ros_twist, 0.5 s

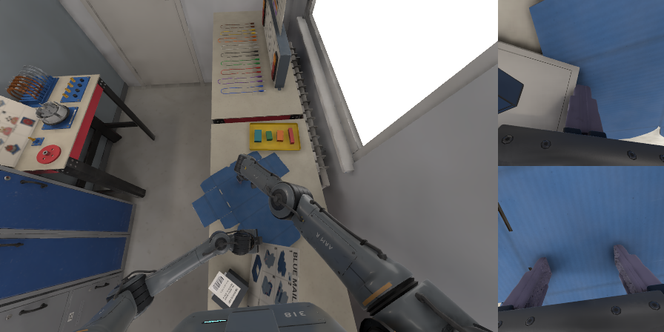R 528 -14 16, 4 2 -100, -47 88 0, 86. L 198 -50 40, 2 -38 -92, 100 -2 3, 0. Base. Head -4 67. Camera 218 -4 924, 39 -3 -92, -7 -100 0

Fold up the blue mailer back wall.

right_twist: {linear: {x: 0.003, y: -0.002, z: -0.001}, angular: {x: 0.00, y: 0.00, z: 0.00}}
right_gripper: {position: 0.086}
left_twist: {linear: {x: -0.010, y: 0.002, z: -0.001}, angular: {x: 0.00, y: 0.00, z: 0.00}}
left_gripper: {position: 0.000}
cmd_vel: {linear: {x: 0.000, y: 0.000}, angular: {z: 0.000}}
head: {pan: 0.00, tilt: 0.00}
